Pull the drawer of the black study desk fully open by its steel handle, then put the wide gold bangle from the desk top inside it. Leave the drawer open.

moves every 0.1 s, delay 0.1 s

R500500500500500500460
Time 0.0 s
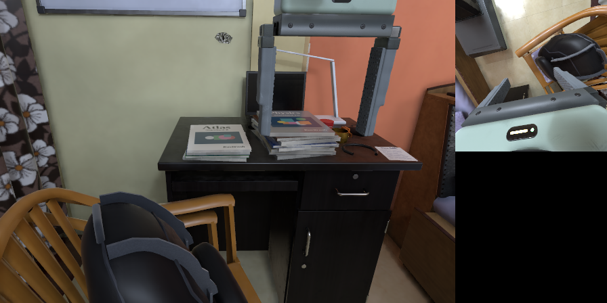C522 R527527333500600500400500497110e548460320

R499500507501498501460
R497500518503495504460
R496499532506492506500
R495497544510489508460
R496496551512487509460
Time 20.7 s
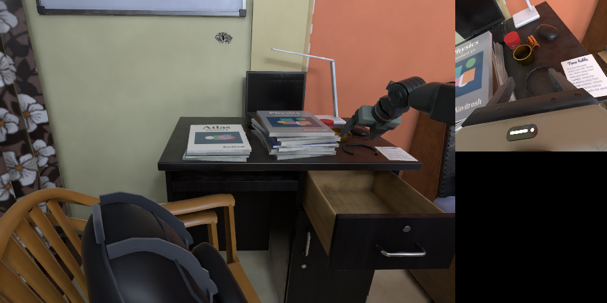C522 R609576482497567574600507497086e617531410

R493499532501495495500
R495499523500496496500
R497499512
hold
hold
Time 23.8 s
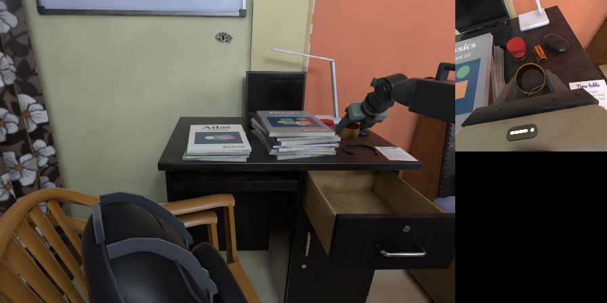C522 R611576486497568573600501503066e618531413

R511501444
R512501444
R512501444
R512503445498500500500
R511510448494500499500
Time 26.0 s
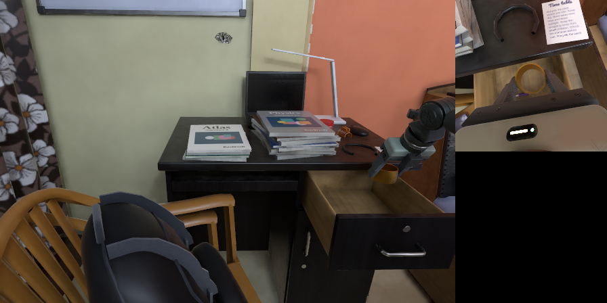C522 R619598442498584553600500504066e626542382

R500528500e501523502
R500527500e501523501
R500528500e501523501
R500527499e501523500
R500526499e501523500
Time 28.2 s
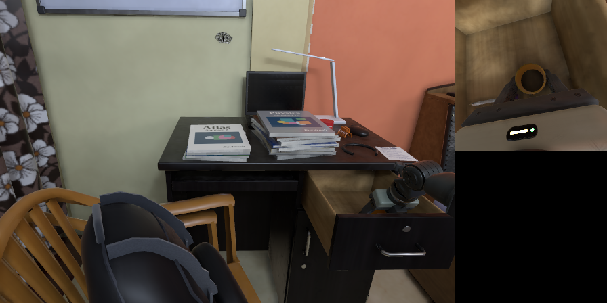C522 R619634442498584554600500504080e626577381

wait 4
R500499500
R500494500e501495500
R500488500e501488500
R500481500e501481500
R500477500e501479499
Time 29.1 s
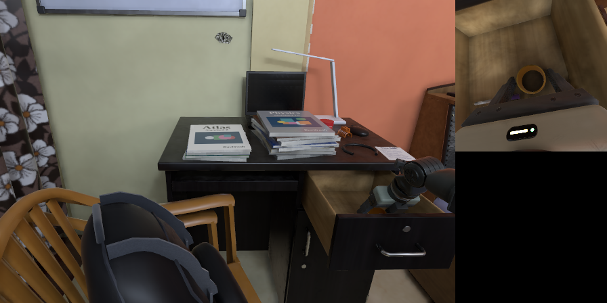C522 R619629442498584554600500504080e626573381

R500472500e501477497
R500470500e501477495
R500472500e501477497
R500472500e501477498
R500473500e501477499
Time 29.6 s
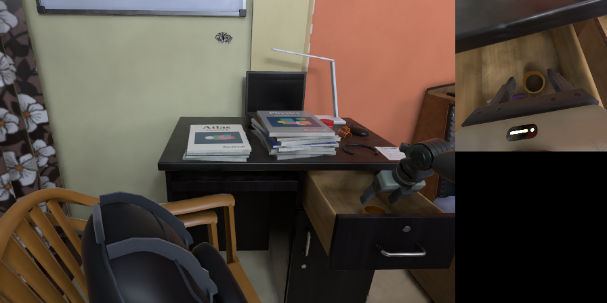C522 R619616442498583556600500504080e626560380

R500472500e501477498
R500473500e501477499
R500473500e501477499
R500474500e501477500
R500473500e501477499
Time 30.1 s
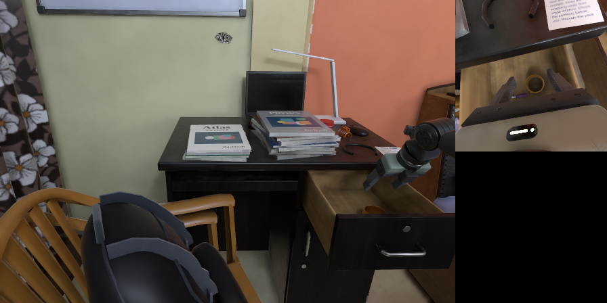C522 R619603442498583556600500504080e626548380

R500473500e501477499
R500473499e501477499
R500474500e501477500
R500477500e501477502
R500482500e500479504
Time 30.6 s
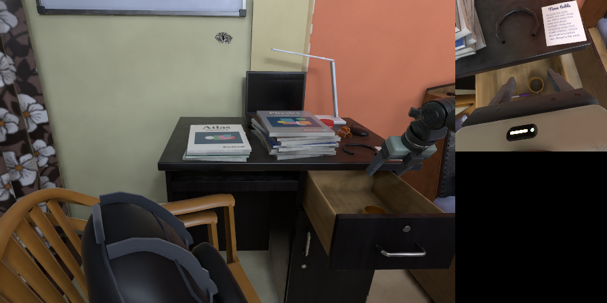C522 R619591442498583555600500504080e626535381

R500489500e501487502
R500496500
hold
hold
hold
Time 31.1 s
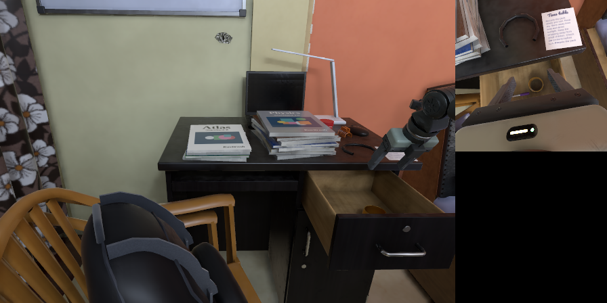C522 R619589442498584555600500504080e626532381

hold
hold
hold
hold
hold
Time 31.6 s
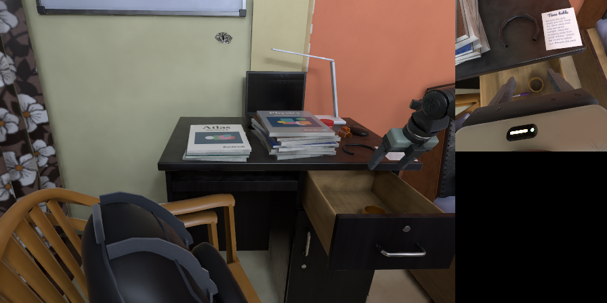C522 R619589442498584555600500504080e626532381

done
